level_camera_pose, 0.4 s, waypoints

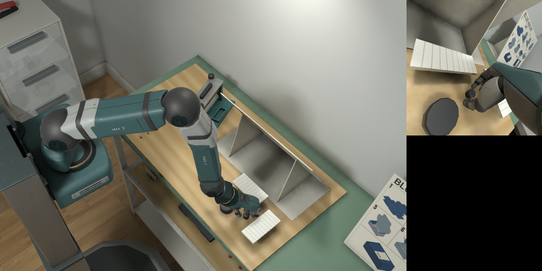R 113 1442 797, 0 100 0, 100 0 -5, 18, tips 16 24 124, 16 70 125, 6 43 74. Base. Camera 1467, -2 78 62, 100 2 0
R528861449500600500600500495018t500500500i500500500m500500500 B500500500

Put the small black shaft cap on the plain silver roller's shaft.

R528861449500600500600500495008t500507500i500492500
